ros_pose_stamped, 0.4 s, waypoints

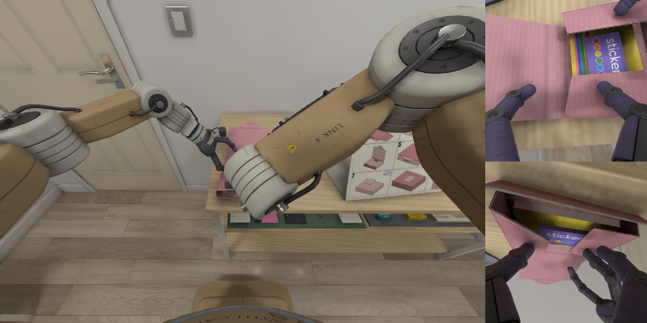R 421 -11 58, 66 10 -74, -15 99 0, 80, tips 0 -49 146, 0 47 146. L 521 37 53, 7 -63 -78, -98 10 -17, 79, tips 0 48 146, 0 -47 147. Base. Head 0 46. Camera 113 1 468, 69 0 -72, 0 -100 0
right_pose: {position: {x: 0.4206, y: -0.0111, z: 0.0580}, orientation: {x: -0.069, y: 0.931, z: 0.026, w: 0.357}}
right_gripper: {position: 0.0796}
right_thumb: {thumb_x: 0.0000, thumb_y: -0.0491, thumb_z: 0.1457}
right_index: {index_x: 0.0000, index_y: 0.0471, index_z: 0.1463}
left_pose: {position: {x: 0.5213, y: 0.0368, z: 0.0527}, orientation: {x: 0.609, y: -0.719, z: 0.278, w: 0.186}}
left_gripper: {position: 0.0791}
left_thumb: {thumb_x: 0.0000, thumb_y: 0.0484, thumb_z: 0.1462}
left_index: {index_x: 0.0000, index_y: -0.0474, index_z: 0.1466}
base: {forward: 0.0000, left: 0.0000, turn_left: 0.000}
head: {pan: -0.002, tilt: 0.801}

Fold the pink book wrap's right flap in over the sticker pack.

right_pose: {position: {x: 0.4215, y: -0.0050, z: 0.0488}, orientation: {x: -0.070, y: 0.931, z: 0.028, w: 0.358}}
right_gripper: {position: 0.0780}
right_thumb: {thumb_x: 0.0000, thumb_y: -0.0478, thumb_z: 0.1466}
right_index: {index_x: 0.0000, index_y: 0.0474, index_z: 0.1463}
left_pose: {position: {x: 0.5215, y: 0.0367, z: 0.0524}, orientation: {x: 0.608, y: -0.720, z: 0.278, w: 0.185}}
left_gripper: {position: 0.0786}
left_thumb: {thumb_x: 0.0000, thumb_y: 0.0474, thumb_z: 0.1462}
left_index: {index_x: 0.0000, index_y: -0.0475, index_z: 0.1465}
head: {pan: 0.001, tilt: 0.801}
